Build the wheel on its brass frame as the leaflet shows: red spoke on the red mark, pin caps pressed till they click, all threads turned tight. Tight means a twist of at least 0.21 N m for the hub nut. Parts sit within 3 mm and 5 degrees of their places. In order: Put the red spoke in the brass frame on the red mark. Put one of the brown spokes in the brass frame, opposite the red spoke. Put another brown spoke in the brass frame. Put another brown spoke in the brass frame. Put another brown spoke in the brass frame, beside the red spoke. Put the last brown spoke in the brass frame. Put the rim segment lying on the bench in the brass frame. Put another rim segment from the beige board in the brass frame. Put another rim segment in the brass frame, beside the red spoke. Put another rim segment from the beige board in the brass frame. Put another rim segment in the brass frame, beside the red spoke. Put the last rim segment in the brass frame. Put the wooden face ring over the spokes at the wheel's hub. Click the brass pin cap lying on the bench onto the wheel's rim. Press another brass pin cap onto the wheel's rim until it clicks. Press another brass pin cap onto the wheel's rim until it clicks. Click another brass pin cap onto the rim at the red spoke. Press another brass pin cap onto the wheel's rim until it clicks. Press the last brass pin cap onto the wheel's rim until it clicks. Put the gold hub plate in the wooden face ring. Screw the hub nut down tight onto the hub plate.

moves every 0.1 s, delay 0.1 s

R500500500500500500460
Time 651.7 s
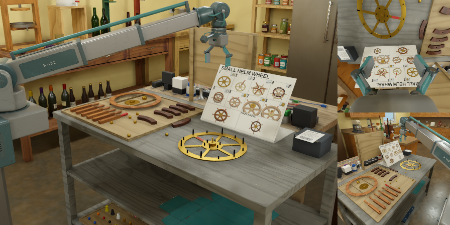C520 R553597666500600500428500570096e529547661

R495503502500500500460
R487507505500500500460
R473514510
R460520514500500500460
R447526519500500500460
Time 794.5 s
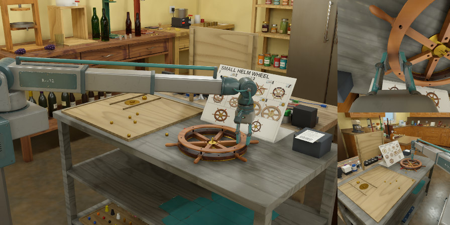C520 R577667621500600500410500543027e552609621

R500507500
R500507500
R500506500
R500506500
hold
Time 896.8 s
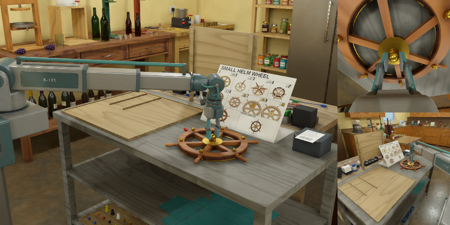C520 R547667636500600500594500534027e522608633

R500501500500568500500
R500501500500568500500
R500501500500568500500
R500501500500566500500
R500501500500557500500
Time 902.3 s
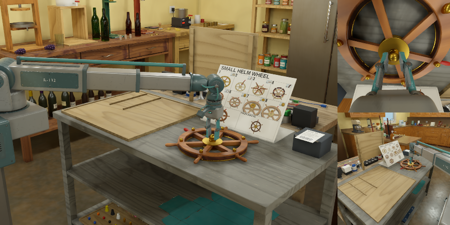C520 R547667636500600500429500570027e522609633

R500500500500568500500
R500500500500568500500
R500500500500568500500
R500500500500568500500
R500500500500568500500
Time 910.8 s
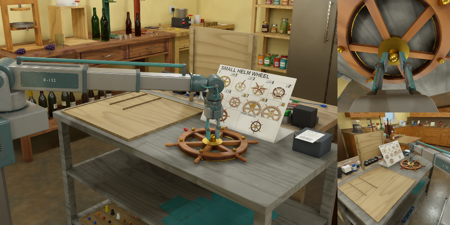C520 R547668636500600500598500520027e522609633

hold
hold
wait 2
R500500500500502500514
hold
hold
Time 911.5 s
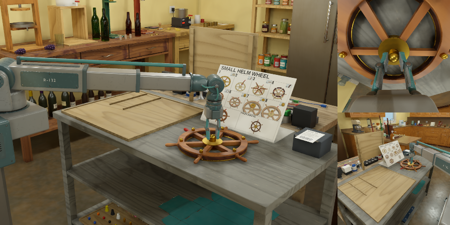C520 R547668636500600500599500513027e522609633

hold
hold
hold
R500495500500500500540
R500485500500500500540
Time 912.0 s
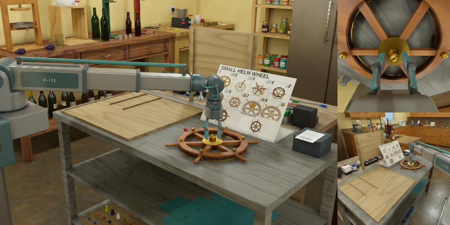C520 R547668636500600500599500512043e522609633

R500471500500500500540
R500455500500500500538
R500445500
R500441500
R500448500
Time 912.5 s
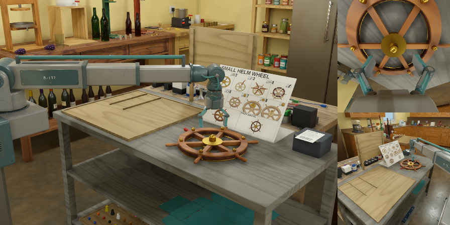C520 R547651636500600500599500512096e522593633

R500459500
R500474500
R500487500
hold
hold
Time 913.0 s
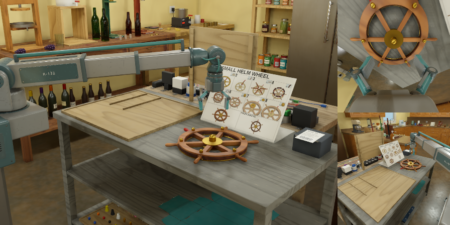C520 R547638636500600500599500512096e522583633

hold
hold
hold
hold
hold
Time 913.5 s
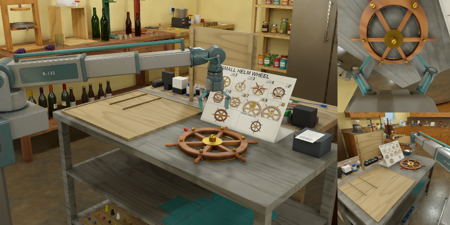C520 R547638636500600500599500512096e522583634

hold
hold
hold
hold
hold
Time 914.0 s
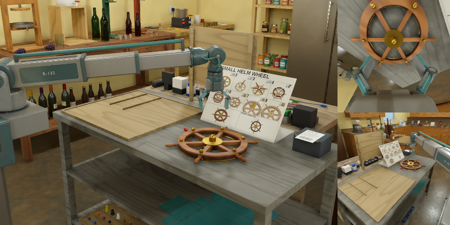C520 R547638636500600500599500512096e522583634

done
